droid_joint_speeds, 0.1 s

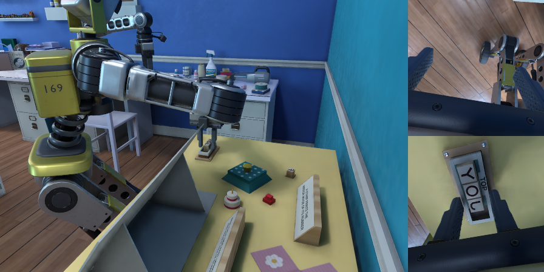R joints 76 32 -92 111 76 -86 31, 374 -82 40, 0 0 -100, 76 -65 0, 37. L joints 28 102 -6 134 113 -98 42, 264 338 240, 0 0 -100, 0 -100 0, 110. Torso joints 303. Base. Camera 33 -921 459, 34 86 -39, 93 -37 -1

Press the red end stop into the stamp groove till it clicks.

[0.06, 0.00, 0.06, 0.03, 0.08, -0.07, 0.01, 0.66, 0.01, 0.00, -0.01, 0.00, 0.00, 0.00, 0.00, 0.00, 0.001, 0.000, 0.000, 0.00]
